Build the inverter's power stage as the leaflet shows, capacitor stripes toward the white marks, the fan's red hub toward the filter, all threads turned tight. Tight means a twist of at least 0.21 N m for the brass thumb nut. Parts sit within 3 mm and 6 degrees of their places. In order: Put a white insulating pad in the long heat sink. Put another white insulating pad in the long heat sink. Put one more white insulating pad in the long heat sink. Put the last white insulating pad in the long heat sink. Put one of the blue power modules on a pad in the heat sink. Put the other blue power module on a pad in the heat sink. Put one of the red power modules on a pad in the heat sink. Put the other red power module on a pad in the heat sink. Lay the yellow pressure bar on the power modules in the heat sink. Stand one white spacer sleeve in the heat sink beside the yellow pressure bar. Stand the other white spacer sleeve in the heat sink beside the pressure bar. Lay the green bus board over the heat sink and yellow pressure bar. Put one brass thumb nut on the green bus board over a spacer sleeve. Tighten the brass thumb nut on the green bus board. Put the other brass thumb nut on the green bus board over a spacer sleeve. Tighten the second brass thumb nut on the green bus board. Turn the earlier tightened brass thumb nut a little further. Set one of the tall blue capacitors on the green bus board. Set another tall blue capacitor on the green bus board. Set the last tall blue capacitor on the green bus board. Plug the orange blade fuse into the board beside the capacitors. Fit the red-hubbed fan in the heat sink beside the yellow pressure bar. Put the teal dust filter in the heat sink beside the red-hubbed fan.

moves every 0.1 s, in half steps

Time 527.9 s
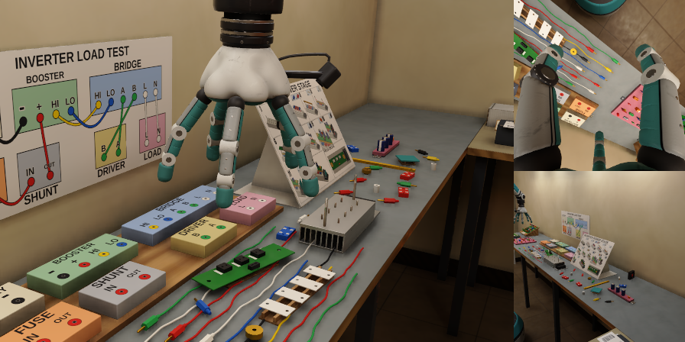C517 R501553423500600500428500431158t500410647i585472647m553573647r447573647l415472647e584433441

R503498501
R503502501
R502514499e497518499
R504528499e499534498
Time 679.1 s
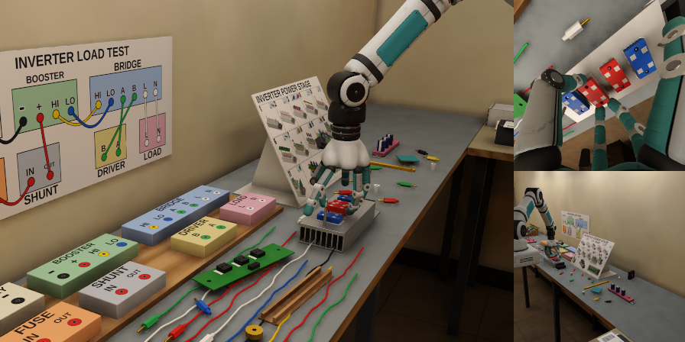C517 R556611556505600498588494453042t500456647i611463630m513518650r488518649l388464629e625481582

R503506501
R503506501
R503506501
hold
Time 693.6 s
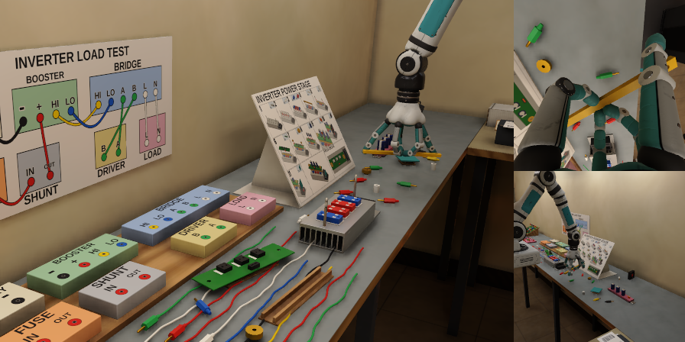C517 R608607647500600496499496400012t500486632i598468641m507512632r492512632l405469642e651453628

R479472397498464501500m499492495l505502502
R471472398497464499500
R465472400497462499500
R458472403498462501500
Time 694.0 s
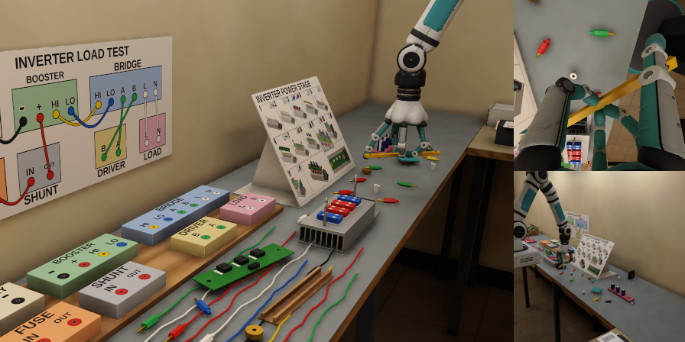C517 R602601622502600496530495405012t500486632i598468641m507512632r492512632l411471645e652450615

R452472405498464501500
R445474410498464501500
R440478412497464499500
R434480414497464499500
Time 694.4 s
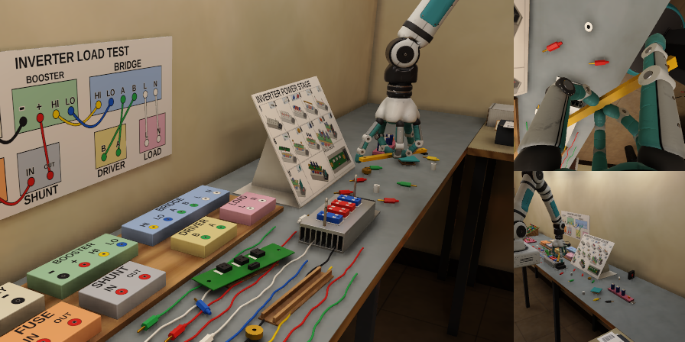C517 R591596601504600496555495417012t500486632i598468641m507512632r492512632l411471645e649452606

R431480417498466501500
R428484421498466501500
R426488422498468501500
R424496422498470501500m500491495r500491496
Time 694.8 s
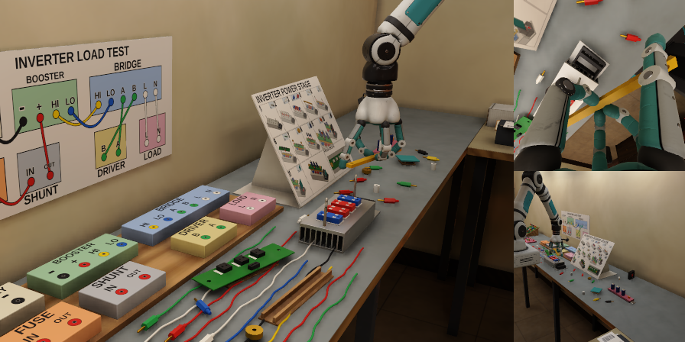C517 R575593583505600497574494433012t500486632i598468641m507512632r492512632l411471645e642457598

R425502424498472501500
R428512427498474501500
R436522431499478503500
R452528444499484503500
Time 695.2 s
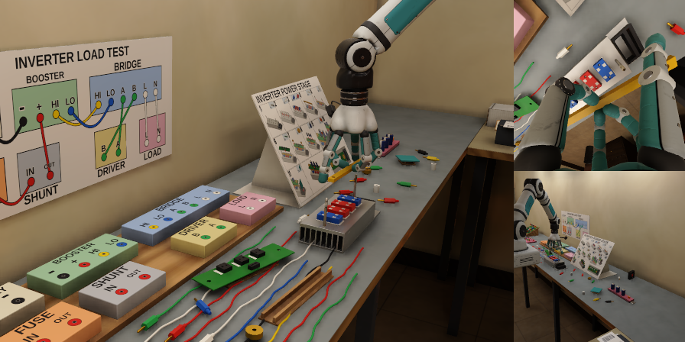C517 R559596567506600498586493449012t500485632i598468641m508511633r492511633l411471645e632469590

R472528462498490501500
R488520481498494501500
R498506494
R502498499
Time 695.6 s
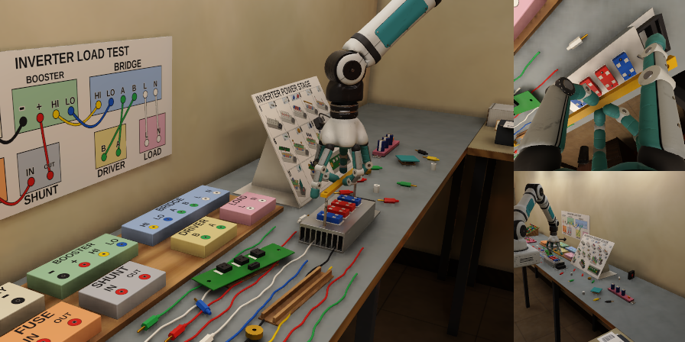C517 R555601561506600497589493454012t500485632i598468641m508511633r492511633l411471645e628475587

hold
hold
R504498500
R507500502
R509502501
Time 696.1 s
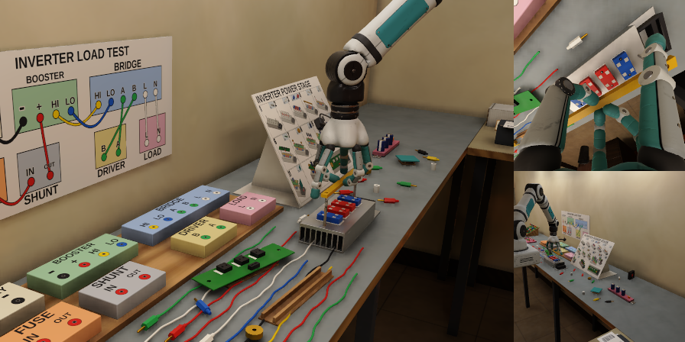C517 R555601561506600497588493454012t500485632i598468641m508511633r492511633l411471645e628475586

R506502500t500509493m500492495r499492495
R504502500499500498500
R503506501
R503508501
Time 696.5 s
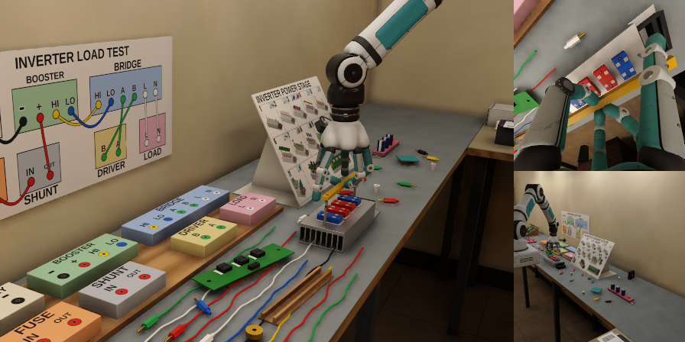C517 R556603561507600497588492454012t500485632i598468641m508511633r492511633l411471645e627476586

R503508501
R503506501
R503508501
R501508502
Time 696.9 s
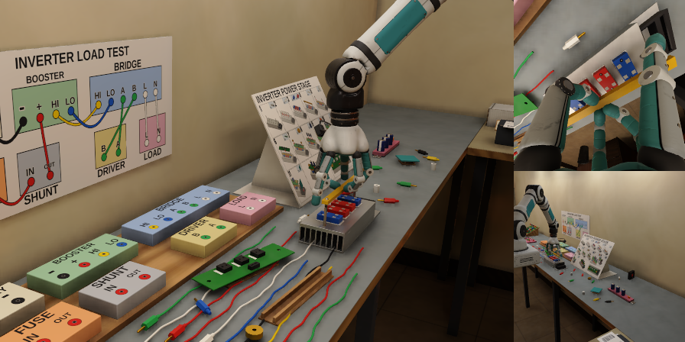C517 R556605561507600497588492454012t500485632i598468641m508511633r492511633l411471645e626477586

R503508501
R502506499m501492496r498491496
R502508499
R503508501
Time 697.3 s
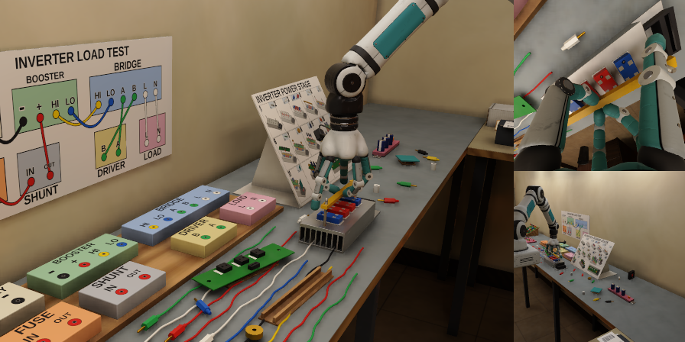C517 R555608561507600497588492454012t500485633i598468641m508511633r492511633l411471645e625478586

R503508501
R503508501
R503508501
R503508501
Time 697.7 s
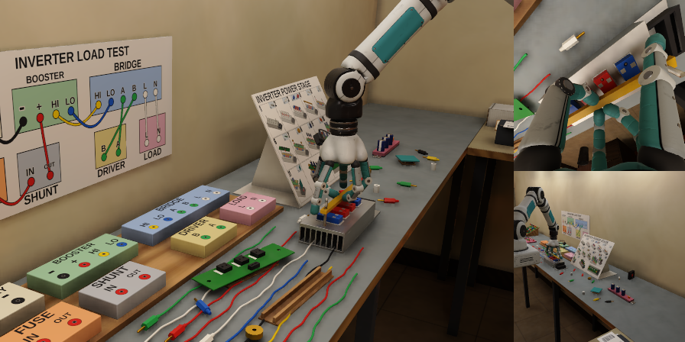C517 R556610561507600497588492454012t500485633i598468641m508511633r492511633l411471645e624480586

R503506501
R503506501
R503508501
R503508501
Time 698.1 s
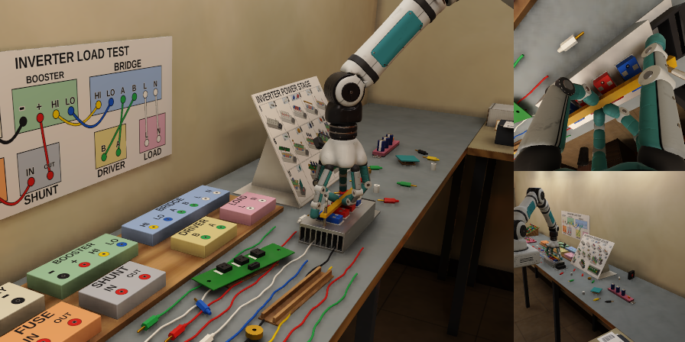C517 R555613561507600497588492454012t500485633i598468641m508511633r492511633l411471645e624481585

R503508501
R503506501
hold
hold
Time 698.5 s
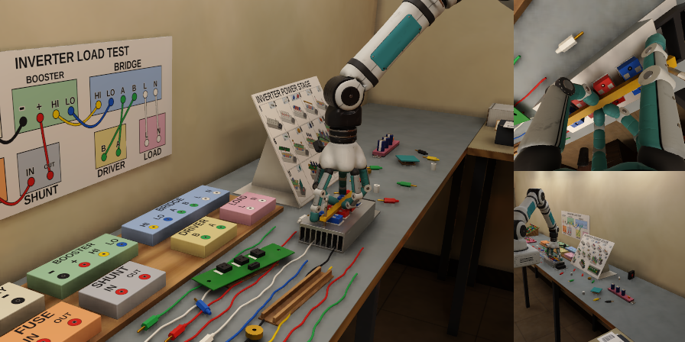C517 R555614561507600497588492454012t500485633i598468641m508511633r492511633l411471645e623482585

Rt500507494m500495497r500495496
Rt500502498i501500500m500498499r500498499
Rt500499500m500501500r499500500
R503498501m501501500r499501500
